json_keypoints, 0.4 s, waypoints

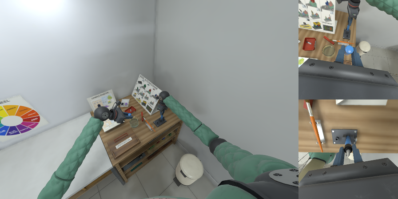R 780 -271 131, -1 0 -100, 62 -78 0, 25. L 662 20 302, 28 -73 -62, -93 -36 0, 21. Base. Camera 145 -17 930, 72 -14 -68, -20 -98 0
{"right": {"points": [780.8, -270.9, 250.7, 765.9, -253.6, 130.7, 793.8, -288.9, 130.6]}, "left": {"points": [628.2, 107.3, 376.2, 643.2, 12.3, 301.6, 681.3, 27.1, 301.6]}, "base": [0.0, 0.0, 0.000]}

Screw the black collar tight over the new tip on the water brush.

{"right": {"points": [780.4, -270.8, 250.3, 761.3, -247.8, 130.4, 798.0, -294.3, 130.3]}, "left": {"points": [628.3, 106.4, 375.9, 647.4, 13.0, 301.4, 677.3, 24.6, 301.4]}, "base": [0.4, 0.5, 0.000]}
